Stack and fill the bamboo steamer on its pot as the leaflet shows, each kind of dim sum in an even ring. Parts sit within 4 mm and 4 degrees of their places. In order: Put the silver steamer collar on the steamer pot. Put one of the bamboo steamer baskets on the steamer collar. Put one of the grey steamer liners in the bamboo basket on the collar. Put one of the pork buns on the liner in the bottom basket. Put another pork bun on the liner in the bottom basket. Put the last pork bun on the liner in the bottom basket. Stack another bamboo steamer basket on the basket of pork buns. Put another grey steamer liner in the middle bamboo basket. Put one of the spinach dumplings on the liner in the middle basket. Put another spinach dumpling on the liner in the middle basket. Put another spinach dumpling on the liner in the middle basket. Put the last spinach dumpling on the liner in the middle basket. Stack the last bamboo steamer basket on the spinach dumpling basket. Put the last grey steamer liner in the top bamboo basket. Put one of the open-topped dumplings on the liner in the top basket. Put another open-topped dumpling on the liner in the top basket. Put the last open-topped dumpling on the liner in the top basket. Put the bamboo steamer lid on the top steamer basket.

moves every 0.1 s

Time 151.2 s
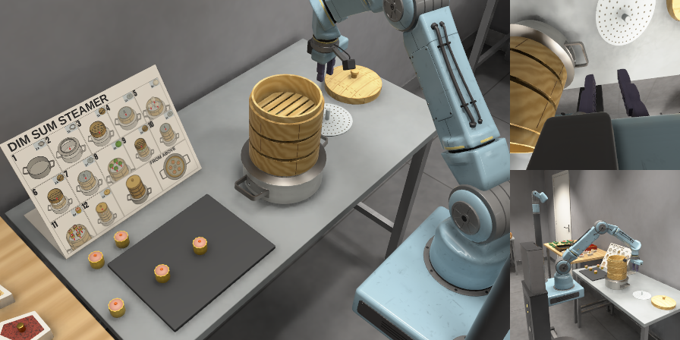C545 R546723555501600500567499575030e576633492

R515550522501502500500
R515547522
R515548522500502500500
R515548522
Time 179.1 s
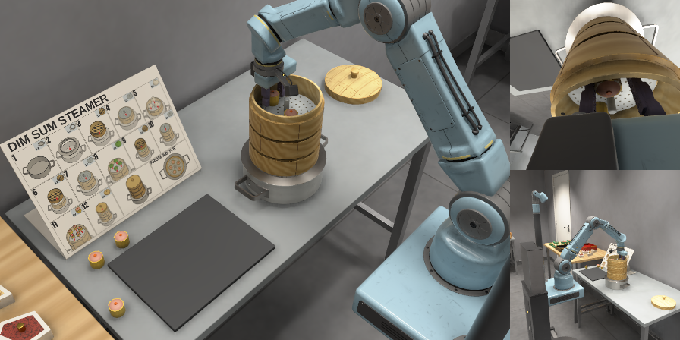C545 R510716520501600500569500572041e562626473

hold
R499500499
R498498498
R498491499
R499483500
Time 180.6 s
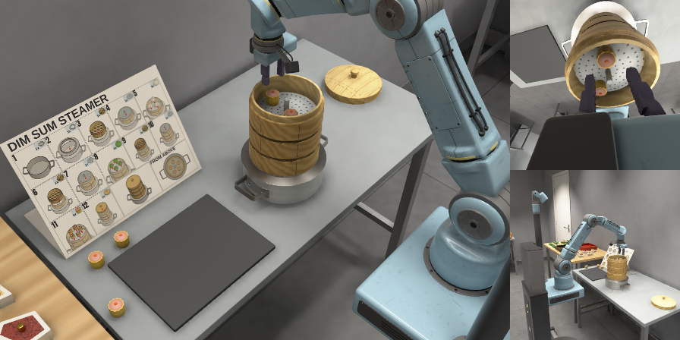C545 R509701520501600500569499572041e565622469

B500513500
B500525500
B500538500
B500549500
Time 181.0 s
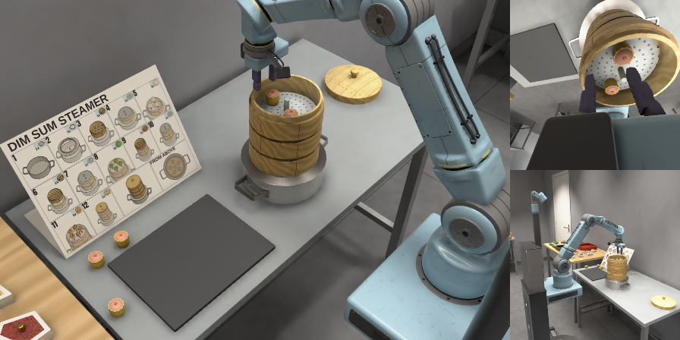C545 R505701515501600500569500572041e559622462

B500556500
B500559500
B500558499
B500555499
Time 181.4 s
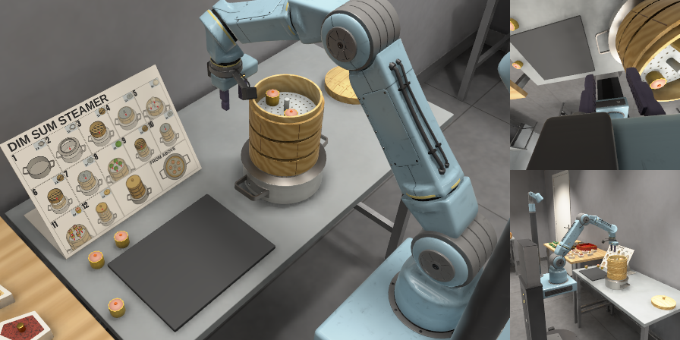C545 R485701495501600500569499572041e541622444

B500551500
B500542500
B500530500
B500517500
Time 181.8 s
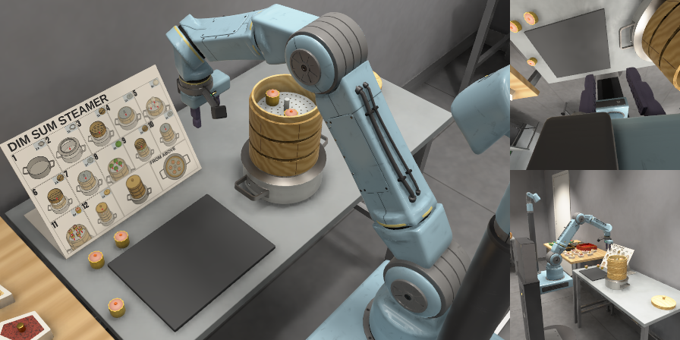C545 R472701481501600500569499572041e528622430

hold
hold
hold
hold
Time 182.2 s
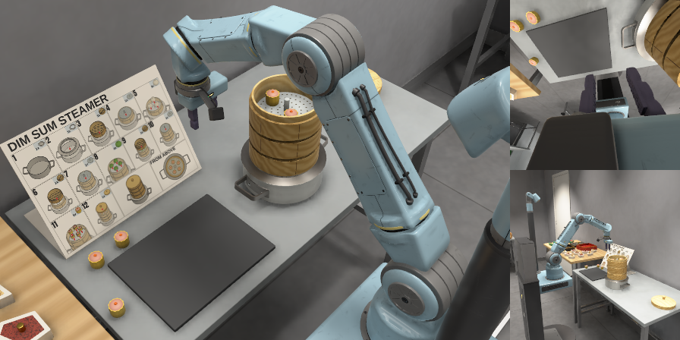C545 R471701481501600500570499572041e527622429

hold
hold
R493509496500499500507
R486519491500497500500
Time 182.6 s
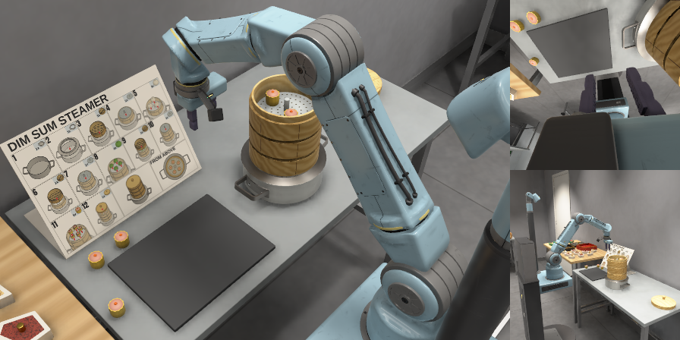C545 R470702480500600500569499572041e526622429

R479529487500495500500
R474536484500494500500
R470540482500494500500
R470540481500494500500
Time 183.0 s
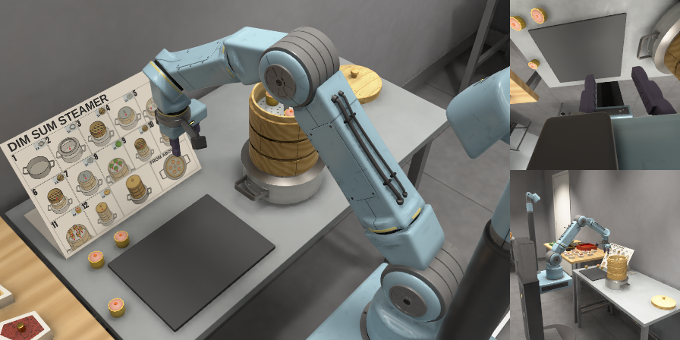C545 R459717473501600500563499578048e517629431

R471539481500494500500
R471539482500494501500
R471539482500493501500
R472538482500494500500
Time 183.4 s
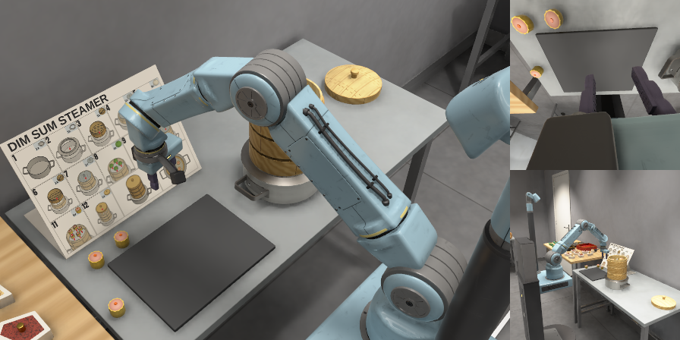C545 R448732466501600500556500583048e506639431

R471540481500494500500
R471540483500494500500
R472539483500494500500
R473537483500494501500
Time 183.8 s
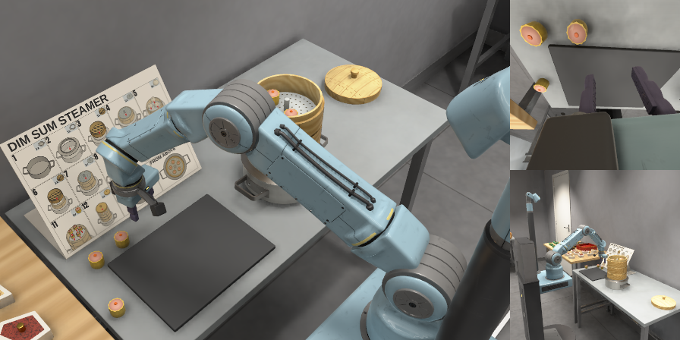C545 R434751457501600500547499588048e494654430

R478530486500495501500
R484522490500496500500
R491512494
R495506497
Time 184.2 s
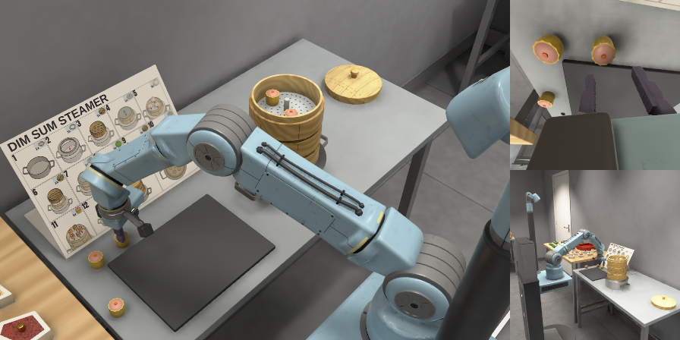C545 R427761453501600500541500591048e488664429

R498502499
R499501500
hold
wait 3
R501500500
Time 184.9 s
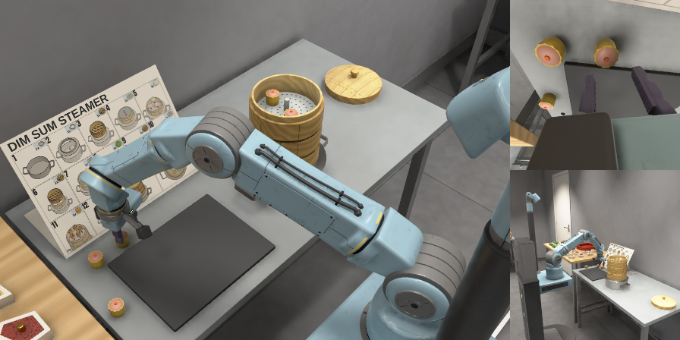C545 R426762452501600500541500591048e488665428

R501500501
hold
hold
hold
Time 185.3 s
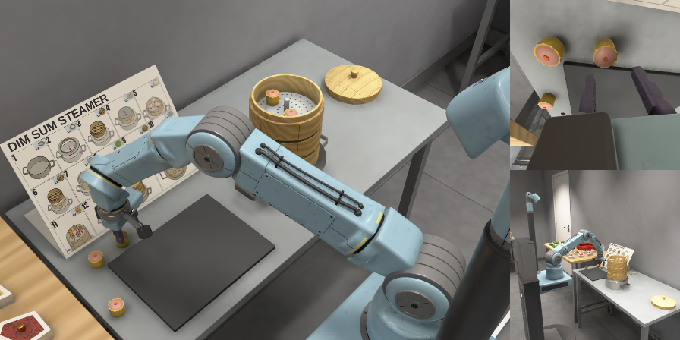C545 R426762452501600500541500591048e488664429

R494507503500499501500
R488515506
R489520506
R494519503
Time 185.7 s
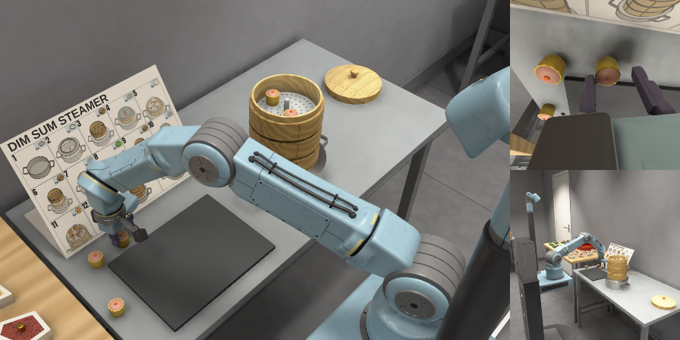C545 R423767454500600500540500591048e486671430

R498514501
R500510500500500500490
R501505501
hold
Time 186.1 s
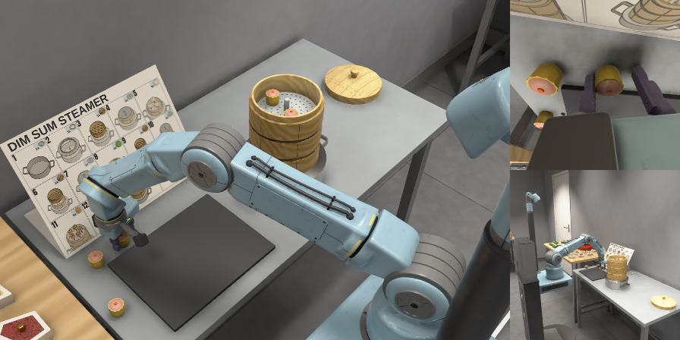C545 R422772455500600500540500592048e485675430

hold
R500500501
R500500501500500500490
hold
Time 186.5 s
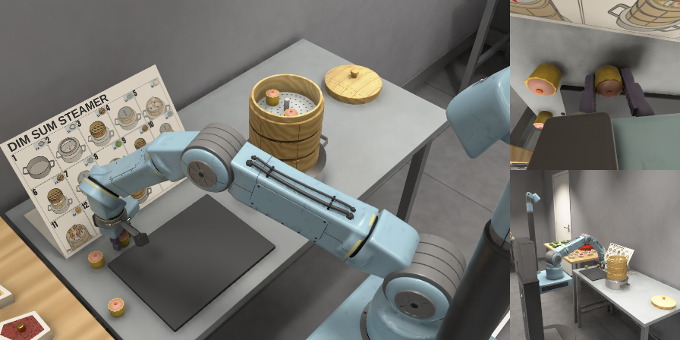C545 R423772455500600500540500591034e485675431

hold
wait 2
R500500500500500500496
hold
hold
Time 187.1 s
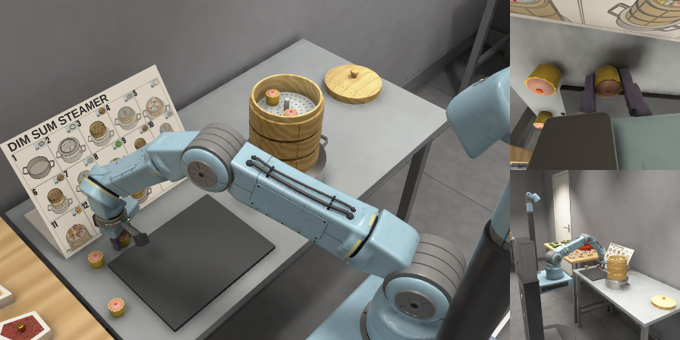C545 R423772455500600500540500591031e485675431

hold
hold
hold
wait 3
R500491500
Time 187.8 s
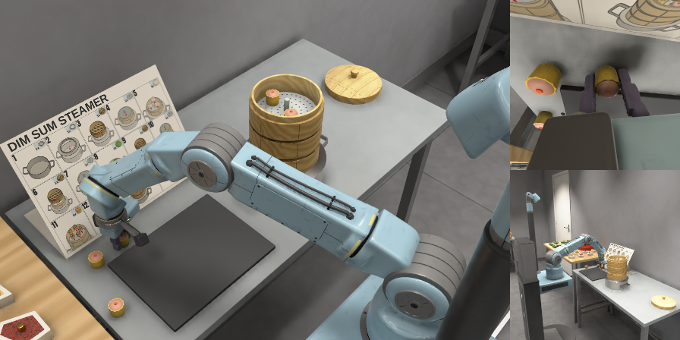C545 R423772455500600500540500591030e485675431

R502481501
R509471505501500500500
R518466509
R528463515
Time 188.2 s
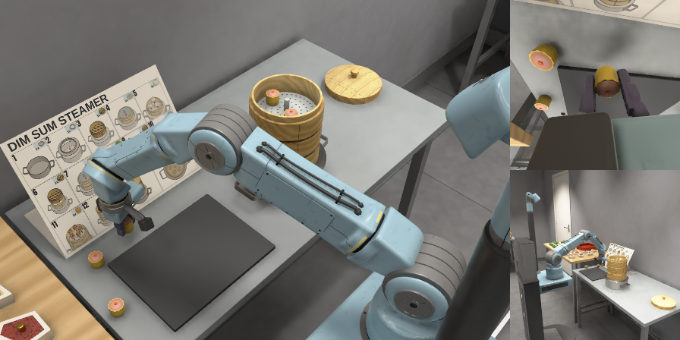C545 R428759458500600501540499591030e489665431

R535465518
R537467519
R538465519
R538466519
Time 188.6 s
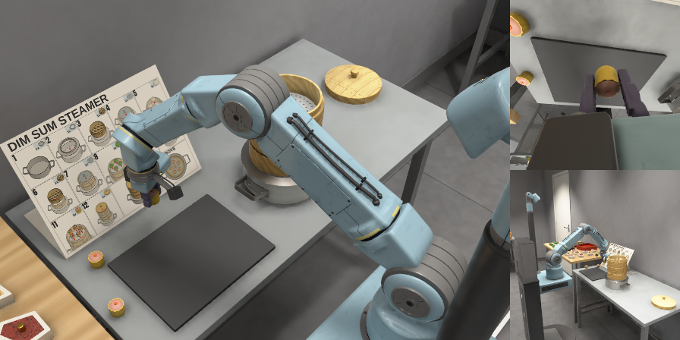C545 R444744466500600501541499591030e501648434

R537467519
R538466520
R538465520
R537466520
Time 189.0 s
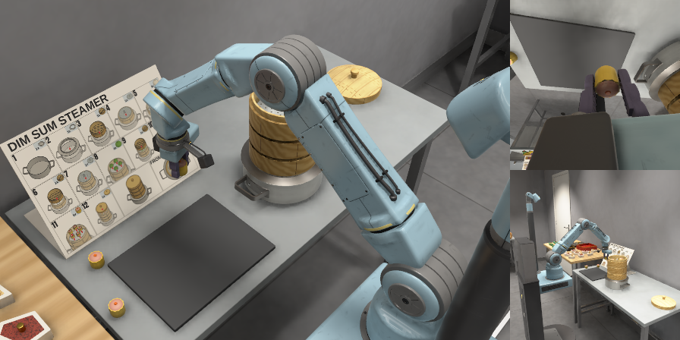C545 R461729475500600500541500591030e515635436

R537467520500500499500
R538466520
R538467519
R538466520
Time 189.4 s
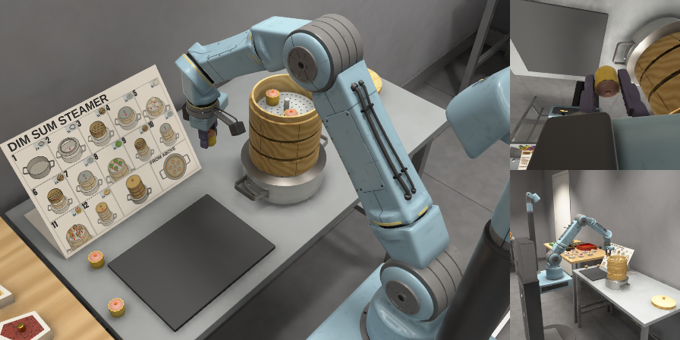C545 R475716483500600500541499591030e528625436

R538466520
R538468520
R540471520
R543478522
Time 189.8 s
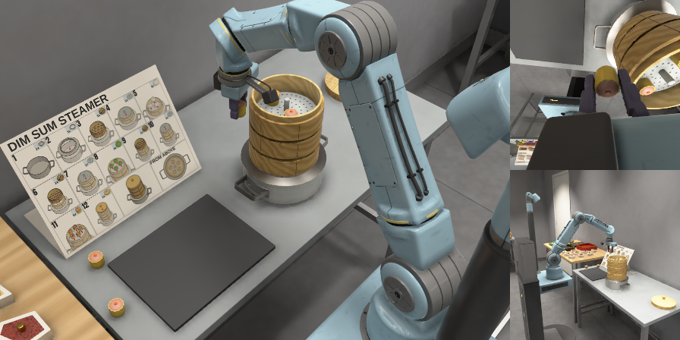C545 R492702491500600500541500591030e539619435

R546484524
R548489525
R547492525
R546495524
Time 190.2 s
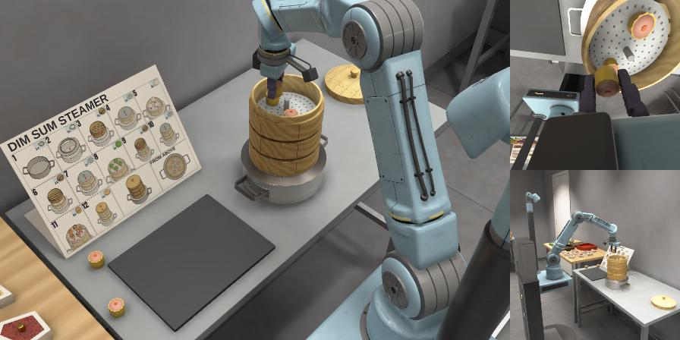C545 R512697502500600500541500591030e549616437

R544499522
R535505517
R525510513
R515509509
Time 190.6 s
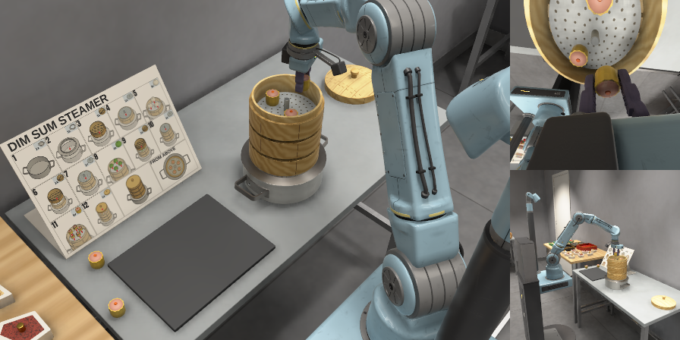C545 R528699511500600500541500591030e555617441

R507505504
R503502501
R502501500
hold
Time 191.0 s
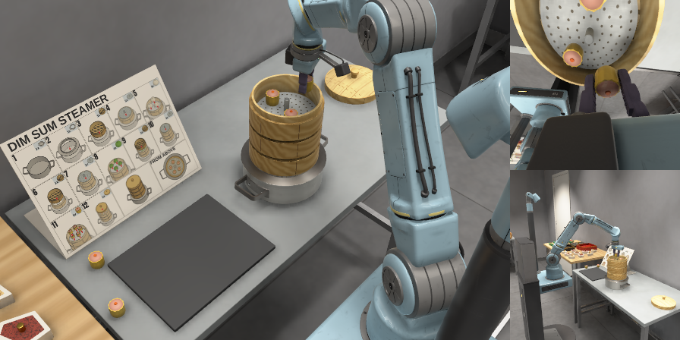C545 R530700511500600500541500591030e556618442

hold
hold
R501510499
R501521498
R501528498
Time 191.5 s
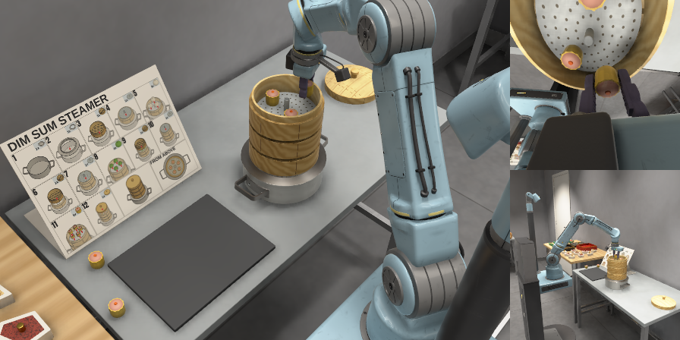C545 R530704511500600500541500591030e555619443

R501528499
R500524500
R500517500
R500511500
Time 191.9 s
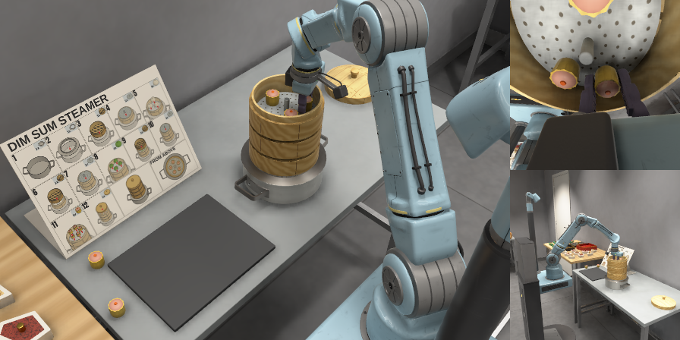C545 R530715511501600500541500591030e554621446

R500507500
R500504500
R500501500500500500511
R500500500
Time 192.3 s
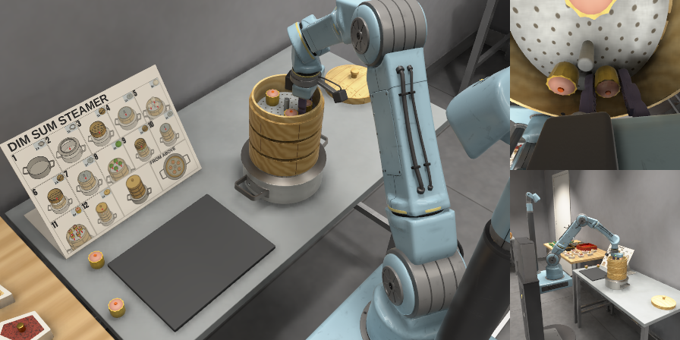C545 R530717511501600500541500591031e554622447

hold
hold
hold
R499500498
R499497497
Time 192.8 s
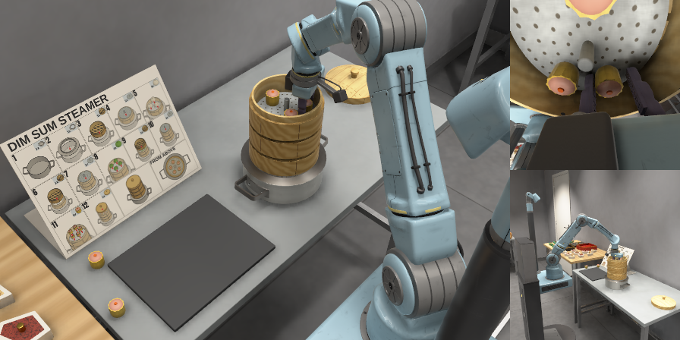C545 R530717511501600500541500591041e554622447

R499486498
R500475500
R499462500
R496455498500500500507
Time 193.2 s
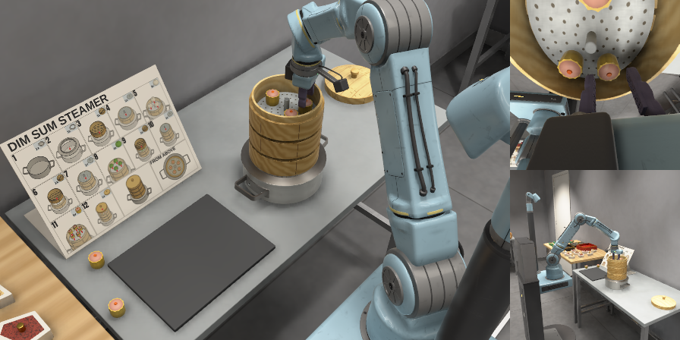C545 R530709510500600500541500591041e555619443

R487459492500499500500
R477469486
R467485480500499499500
R461498477500498500500
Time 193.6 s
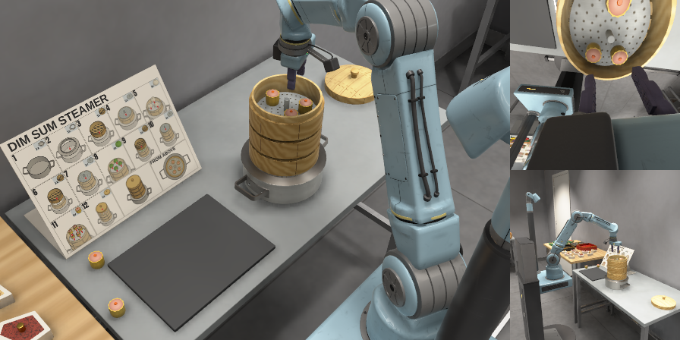C545 R520693504501600501540499592048e553615435

R459509475
R458515474500498500500
R455517472
R455518473499498500500
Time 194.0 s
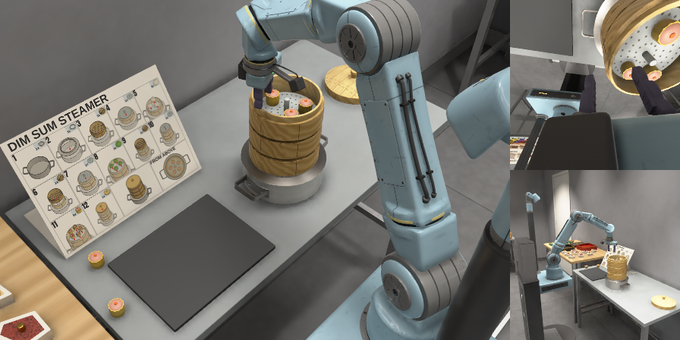C545 R502698493501600501537499593048e546615432

R458520474499498500500
R458522474500498500500
R459525475
R461529475500498500500
